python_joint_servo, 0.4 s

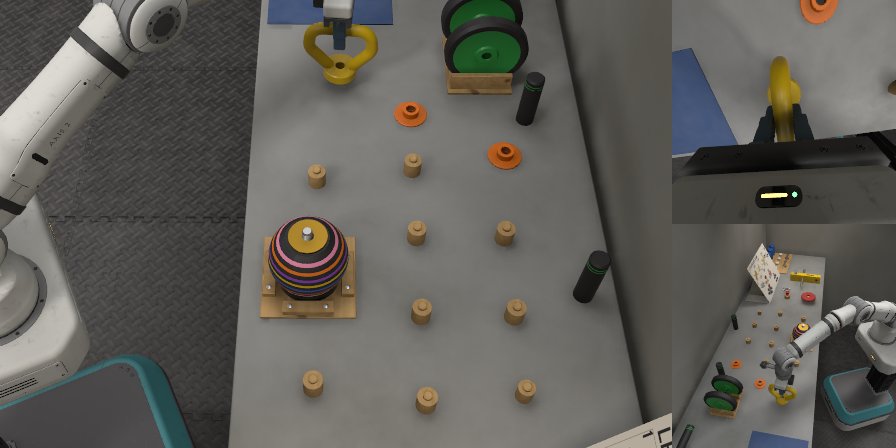R joints -18 57 50 0 72 -131, 747 228 978, 1 0 -100, -51 -86 -1, 21. Torso joints 516. Camera 256 -772 2041, 24 50 -83, 90 -43 0
arm.servo_j([-0.320, 0.990, 0.875, 0.001, 1.265, -2.284])
arm.gripper.move(0.021)
torso.move(0.516)

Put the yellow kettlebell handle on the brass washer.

arm.servo_j([-0.230, 0.737, 1.248, -0.002, 1.145, -2.005])
arm.gripper.move(0.000)
